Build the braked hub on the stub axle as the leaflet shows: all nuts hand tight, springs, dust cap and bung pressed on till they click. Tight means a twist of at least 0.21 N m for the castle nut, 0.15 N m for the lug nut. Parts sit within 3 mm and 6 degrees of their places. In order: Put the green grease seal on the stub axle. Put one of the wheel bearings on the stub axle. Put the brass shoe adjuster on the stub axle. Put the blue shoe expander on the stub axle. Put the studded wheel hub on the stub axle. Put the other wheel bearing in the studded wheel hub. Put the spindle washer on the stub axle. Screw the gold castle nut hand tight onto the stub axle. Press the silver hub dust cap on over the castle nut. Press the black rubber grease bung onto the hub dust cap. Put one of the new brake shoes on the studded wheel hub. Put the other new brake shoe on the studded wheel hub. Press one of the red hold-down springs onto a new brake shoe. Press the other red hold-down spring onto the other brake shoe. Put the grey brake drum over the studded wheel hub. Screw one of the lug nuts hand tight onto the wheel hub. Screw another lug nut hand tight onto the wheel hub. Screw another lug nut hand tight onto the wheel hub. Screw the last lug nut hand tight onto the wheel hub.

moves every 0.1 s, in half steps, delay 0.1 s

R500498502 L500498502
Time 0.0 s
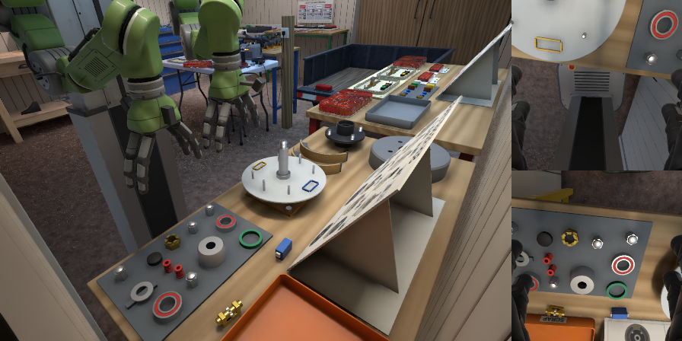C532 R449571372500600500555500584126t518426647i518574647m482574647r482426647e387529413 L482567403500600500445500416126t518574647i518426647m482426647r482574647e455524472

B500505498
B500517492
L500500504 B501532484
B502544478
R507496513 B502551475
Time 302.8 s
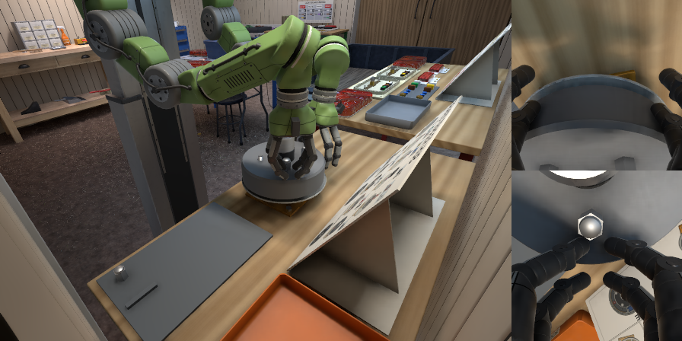C532 R515580381500600501600500504011t519487647i518514646m482513647r482486647e447539413 L535593419487599491558500418110t519563647i518437646m482437647r482562647e492538483

R478500560
R467496527t502509497
R471498467
R489500431t500501500
R510500439t500499500
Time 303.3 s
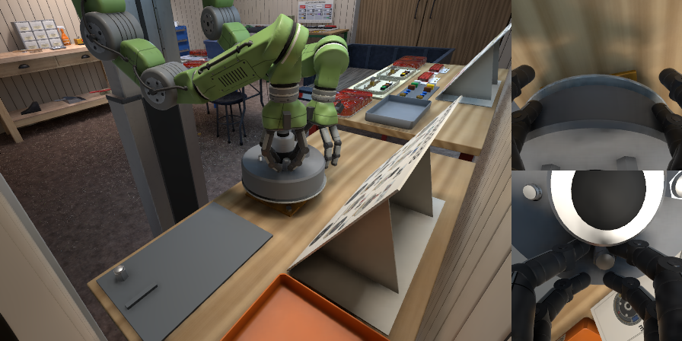C532 R512580386501600500600499504018t519487646i518520648m482513647r482486647e443541417 L534593420487599491558500419110t519563647i518437646m482439647r482564647e491538483

R523500476i500491498
R519498532i500496499 Lm500507501r500488501
R503498569i500499500 Lm500508502
R480498560
R467496525t501509498
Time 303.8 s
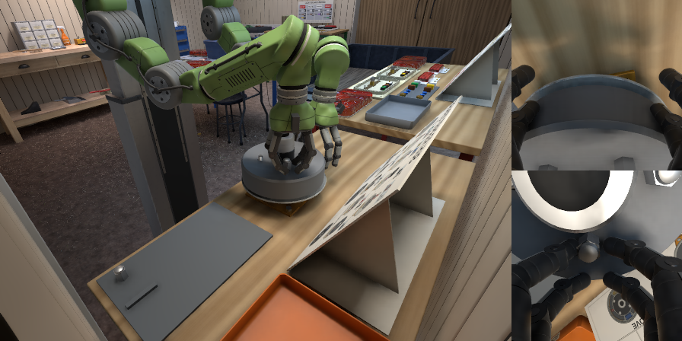C532 R515581388500600500600500504017t518480648i518513647m482513647r482486647e446540416 L535593419487599491558500418110t519563647i518437646m482436646r482562646e491538483

R471498467 Lr500489502
R487500430t500501500
R510500439
R523500476i500491497
R521498532i500496499
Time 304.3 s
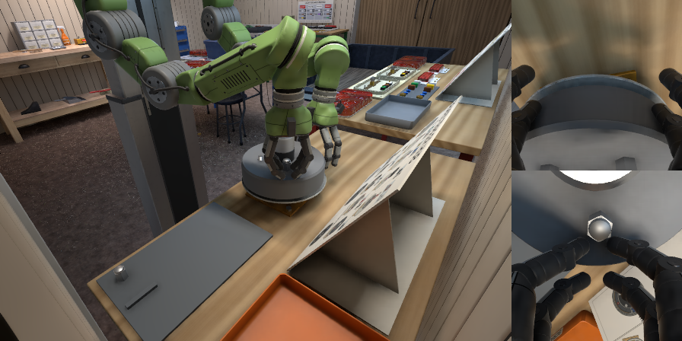C532 R514581380500600500600500504013t518487646i518516647m482513647r482486647e446540413 L535593420487599491558500418110t519563647i518437646m482437647r482563646e492538483

R501498568i500499500
R478498560 Lr500489502
R467496529t502510497
R473498467t500503499 Lr500489503
R489500431
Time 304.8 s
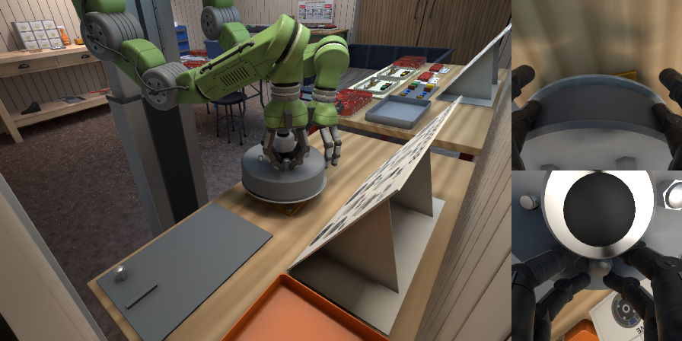C532 R512580389500600500600500504011t518487646i518514647m482513647r482486647e443541418 L534593420487599491558500419110t519563647i518437646m482438647r482564646e492538483

R511500435t500499500 Lm500507501
R523502472i500491497
R519498532 Lm500506501r500487502
R503496569
R478498562 Lm500508501
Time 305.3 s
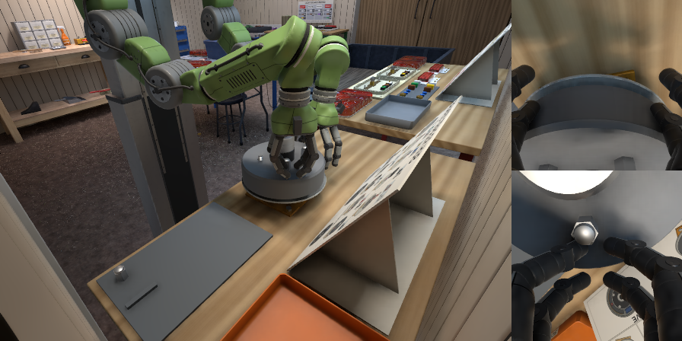C532 R516581382500600499600500504013t516485647i518514646m482513647r482486647e448539414 L535593419487599491557500418110t519563647i518437646m482436646r482562647e491538483

R463500544t504503500
R472494481t504507498 Lm500511502r500491501
R488498436t501502500 Lm500510502
R513500435
R526498438i500501501 Lm500504501r500485502
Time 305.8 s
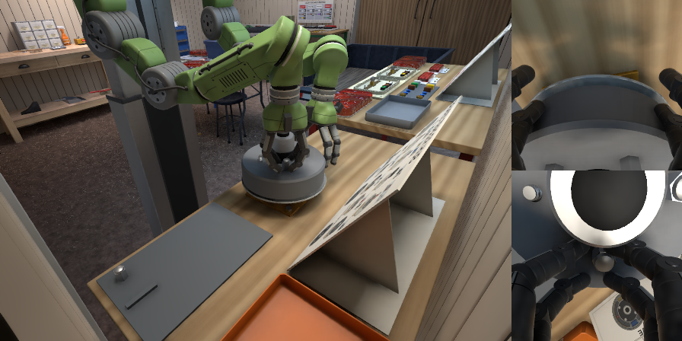C532 R512581388500600503600500506010t519487647i518513646m482513647r482486647e444541416 L534593421487599490558500419110t519563647i518437646m482442647r482566646e491538483

R522496442 Lm500500501
Rt499502499i500502501 Lm500495499r500484502
Rt499505498 Lm500497499r500486502
Rt500501499i500500499 Lr500489502
Lm500508502r500492502
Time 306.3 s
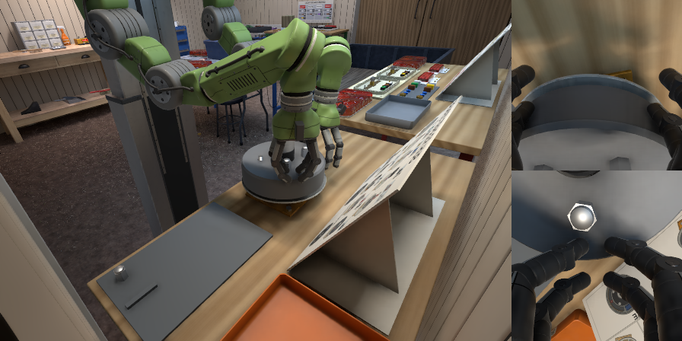C532 R516582378500600501600500504012t518486646i518515647m482513647r482486647e448538412 L535594418487599491557500418110t519563647i518437646m482431645r482559647e492538483

Ri500499500 Lm500508502r500492502
R494498501 Lm500507502
R496498502
R496496504 Lm500506502
R493496505
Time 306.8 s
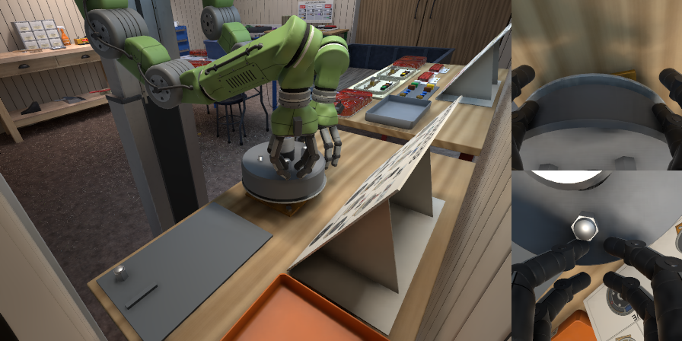C532 R516581381500600500600500504012t519486646i518514647m482513647r482486647e448539413 L535593419487599491558500419110t519563647i518437646m482435646r482564647e492538483

Re502490500
Rt500500501 Lm500508502
hold
Lm500508502
R496498524t500499500 Lm500509501r500487502
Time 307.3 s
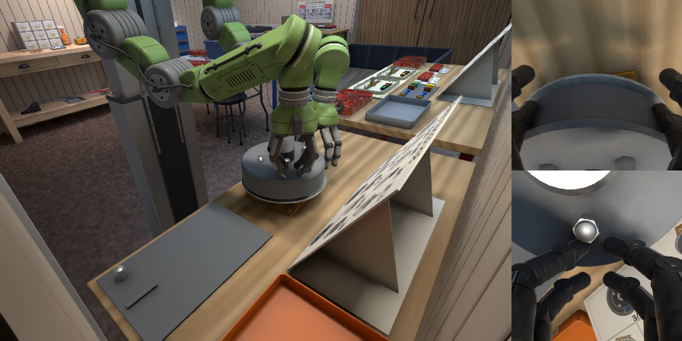C532 R515580381500600500600500504011t518487647i518514647m482513647r482486647e448538413 L535593419487599491558500419110t519563647i518437646m482435646r482564647e492538483

R494500556500502500500
R484502563502502500500
R466504553 Lm500511502
R467500509t506505498 Lm500513503
R483496446 Lm500513503r500489502
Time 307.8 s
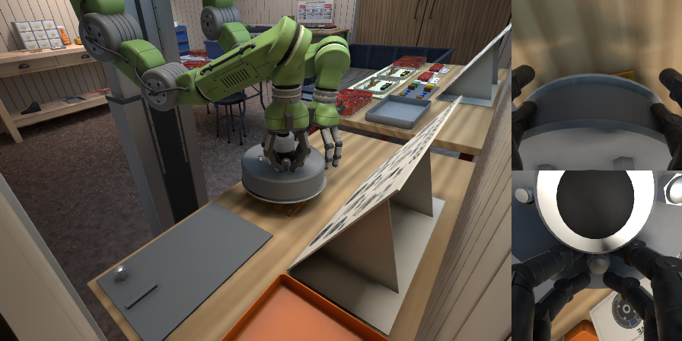C532 R512581389500600500600500504013t518485647i518514647m482513647r482486647e444541418 L535593419487599491557500418110t519563647i518437646m482435646r482563646e491538483

R507500434t500501500
R524498442i500499499 Lr500485503
R525498472 Lm500503501r500484503
R512498515i500502500 Lm500500501r500483503
R489502549t500507498 Lm500502500
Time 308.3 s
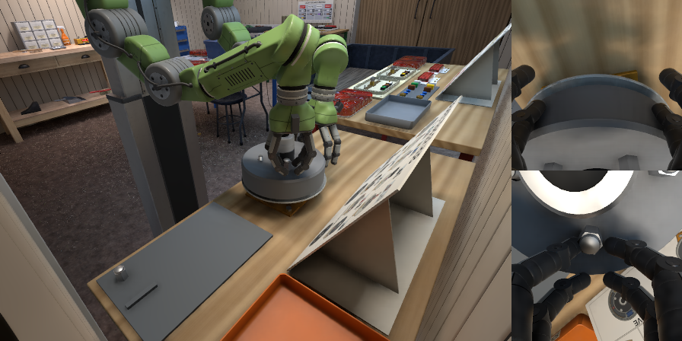C532 R515581384499600501600501504018t518480649i518514646m482513647r482486647e447539414 L535593420487599491558500419110t519563647i518437646m482438647r482562647e492538483

R470494539t501509497 Lm500508501
R469494491t500507497 Lm500511502r500490501
R480496442t500501500 Lm500511502r500490501
R505498434t500499501i500499500
R522498442t500498501
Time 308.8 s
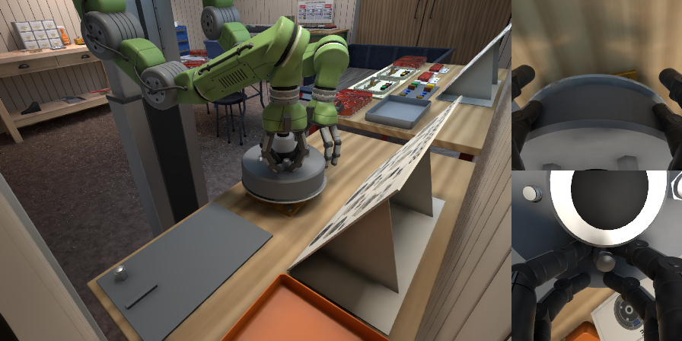C532 R512581388500600504600500505012t518488646i518515647m482513647r482486647e444541416 L534593420487599490558500419110t519563647i518437646m482440647r482565646e492538483

R525496470 Lm500503501
R510504537i500496499 Lm500501500
R488500561 Lm500504501
R469496545t501508498 Lr500490502
R469494493t501507498 Lm500511503
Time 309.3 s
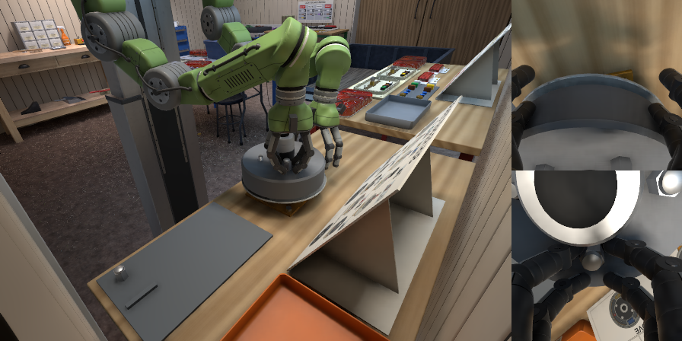C532 R514581388500600500600500503014t518484647i518514647m482513647r482486647e445540416 L535593419487599491558500418110t519563647i518437646m482433645r482561647e492538483

R482498440t500501499 Lm500510502r500490502
R505500434t500499500 Lm500508502
R522498442
R523496470i500502500 Lr500485503
R513496507 Lm500496499r500484503
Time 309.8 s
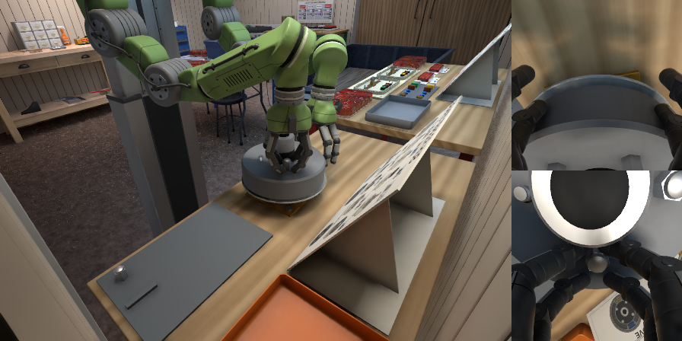C532 R513581388499600504600501505007t519486646i518509645m482513647r482486647e446540414 L534593421487599490559500419110t519563647i518437646m482443648r482566646e492538483

R490504543t499506498i500501500 Lm500496499r500485503
R470498535t500509498i500501500
R469492491i500500501 Lm500507502r500490501
R481494446t500501500i500499500 Lm500508502
R505498436t500499500 Lm500507501r500489501
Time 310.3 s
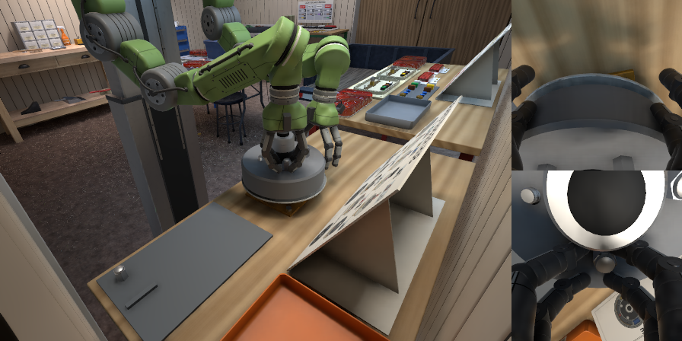C532 R511581388500600501600500503014t518488646i518518648m482513647r482486647e443541417 L535593419487599491558500419110t519563647i518437646m482434646r482564647e492538483

R523502454i500491497 Lm500506501r500486502
R522502486t500499500i500493498
R510498499i500498499
Lm500508502r500487502
Ri500501500 Lm500509502
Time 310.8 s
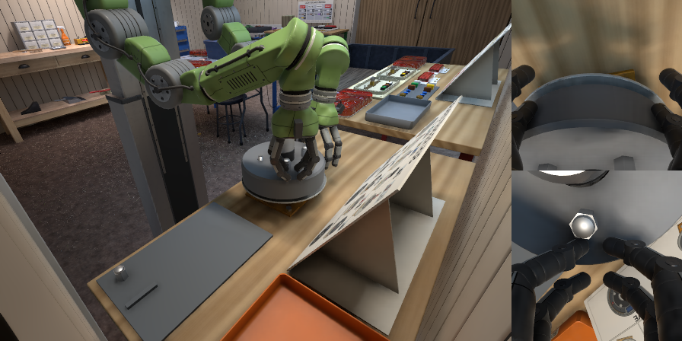C532 R516581380499600500600501503011t518486647i518513646m482513647r482486647e448538413 L535593419487599491558500418110t519563647i518437646m482434646r482563646e491538483

hold
Lm500509502
hold
R496500496
R497500494 Lm500510502
R497500492
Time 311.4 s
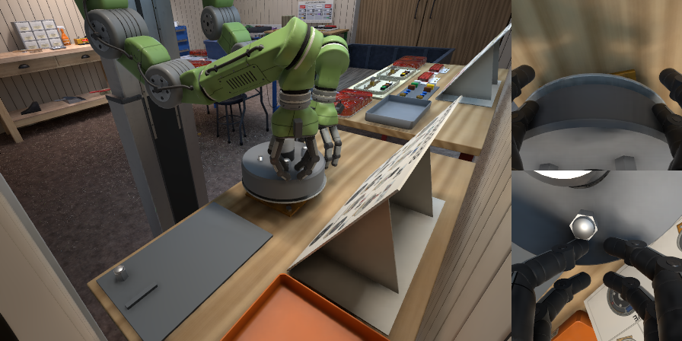C532 R516581380500600500600500503012t518486647i518514646m482513647r482486647e448538413 L534593419487599491558500419110t519563647i518437646m482435646r482564646e492538483

Lr500485503
Lm500510502
Lm500511502
R496498500
R494498516
R492494554 Lm500511502r500484503
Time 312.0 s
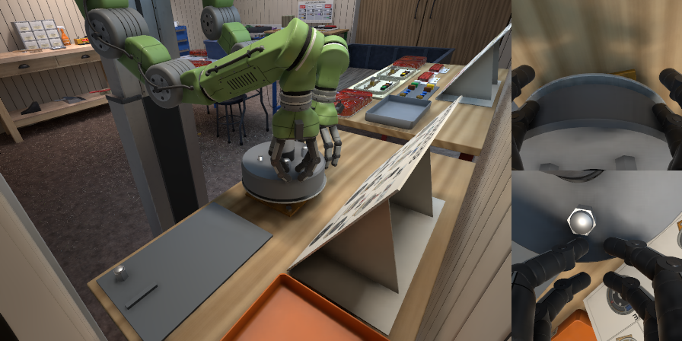C532 R516582379500600500600500503012t518486647i518514646m482513647r482486647e449538412 L534593419487599491558500419110t519563647i518437646m482436646r482564646e491538483

R486492573
R472494561 Lm500512502
R464498535t505502499 Lm500514503r500485502
R477494468500500500500t503505498 Lm500516503
R497498435t501501500
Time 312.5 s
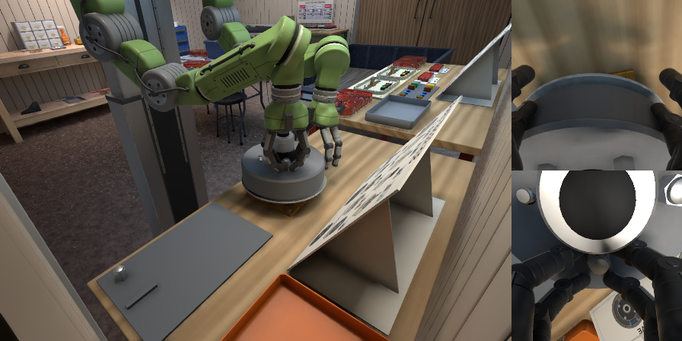C532 R512581389500600500600500504013t518485647i518514646m482513647r482486647e443541418 L535593419487599491557500418110t519563647i518437646m482435646r482564647e491538483

R518500438 Lm500511502
R527498456 Lm500506501
R516504520i500495499 Lm500503501r500482502
R496500560i500498500 Lm500505501
R476496554t500508497
